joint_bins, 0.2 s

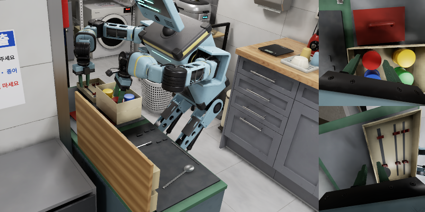R joints 125 51 -96 107 91 -86 -34, 505 -256 79, 0 0 -100, -100 0 0, 28. L joints 132 25 -95 115 85 -82 76, 465 46 127, 22 -6 -97, -26 -97 0, 66. Torso joints 327. Base. Camera 1186 1277 903, -54 -68 -49, -80 59 8

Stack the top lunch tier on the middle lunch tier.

120 126 124 125 122 135 128 65 136 132 132 128 141 122 126 152 130 128 128 128
